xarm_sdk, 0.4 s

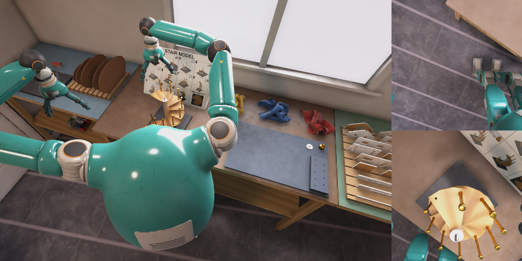R 496 -47 305, 0 1 -100, 25 -97 -1, 126, tips 0 -76 145, 12 73 147, -12 73 147. L 322 331 326, 0 0 -100, 0 -100 0, 126, tips 0 75 145, 12 -74 147, -12 -74 147. Base. Camera -344 -70 992, 56 -11 -82, -20 -98 0
right.set_servo_cartesian([495.9, -47.2, 305.4, -179.7, -0.1, 14.7])
right.set_gripper_position(850)
right.move_thumb(0.0, -76.4, 145.2)
right.move_index(11.5, 73.4, 146.8)
right.move_middle(-11.5, 73.4, 146.7)
left.set_servo_cartesian([321.5, 331.0, 326.2, -179.7, 0.0, 0.0])
left.set_gripper_position(850)
left.move_thumb(0.0, 75.1, 145.4)
left.move_index(11.5, -74.0, 146.6)
left.move_middle(-11.5, -74.0, 146.6)
base.move(0.0, 0.0, 0.0)

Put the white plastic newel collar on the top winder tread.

right.set_servo_cartesian([479.2, -86.8, 312.4, -179.8, -0.8, 16.0])
right.set_gripper_position(718)
right.move_thumb(0.0, -62.6, 145.9)
right.move_index(11.5, 60.3, 147.0)
right.move_middle(-11.5, 60.3, 146.9)
left.set_servo_cartesian([321.5, 331.0, 326.5, -179.7, 0.0, 0.0])
base.move(-0.1, 0.1, 0.0)
